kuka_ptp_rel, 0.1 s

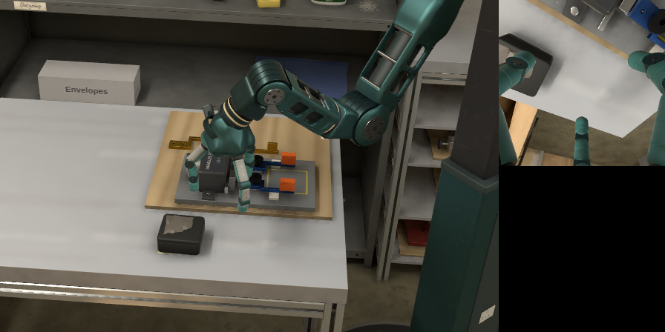R joints -85 26 103 -22 -96 -153, 160 456 995, -1 -2 -100, -66 -75 2, 112, tips 0 -65 152, 56 32 153, -56 32 152. Torso joints 745. Base. Camera -881 1231 1925, 65 -51 -56, -60 -80 3

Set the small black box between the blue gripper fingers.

PTP_REL {A1 -0.21, A2 2.05, A3 -4.23, A4 -0.32, A5 1.99, A6 1.16}
GRIP(112.6)
